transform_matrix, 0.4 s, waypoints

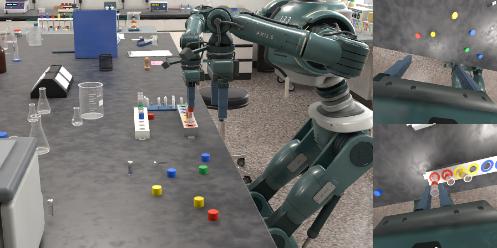R 395 -93 117, 0 0 -100, 0 -100 0, 19. L 387 458 253, 0 -1 -100, -1 -100 1, 110. Base. Camera 600 1770 613, -10 -95 -29, -99 10 0
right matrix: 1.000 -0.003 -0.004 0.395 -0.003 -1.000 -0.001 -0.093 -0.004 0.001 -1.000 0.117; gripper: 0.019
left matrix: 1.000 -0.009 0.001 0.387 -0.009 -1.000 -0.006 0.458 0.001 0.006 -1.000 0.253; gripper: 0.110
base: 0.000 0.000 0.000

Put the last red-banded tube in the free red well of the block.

right matrix: 1.000 0.000 0.000 0.394 0.000 -1.000 0.001 -0.092 0.000 -0.001 -1.000 0.086; gripper: 0.011
left matrix: 1.000 0.000 0.000 0.387 0.000 -1.000 0.000 0.458 0.000 0.000 -1.000 0.253
